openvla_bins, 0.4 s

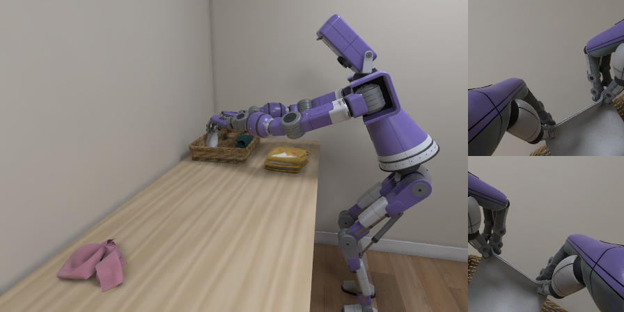R -91 -167 1777, -66 73 17, -75 -65 -12, 0, tips 14 39 125, 23 49 125, 4 51 126, -13 46 122. L -122 -137 1676, -53 58 62, 68 73 -9, 0, tips 15 -38 125, 22 -50 125, 4 -48 126, -13 -47 122. Base. Camera 1333, -3 -95 -30

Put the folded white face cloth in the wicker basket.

150 141 125 117 134 86 0 128 128 128 128 128 128 128 128 128 128 128 128 150 142 126 115 148 90 0 128 128 128 128 128 128 128 128 128 128 128 128 128 128 128
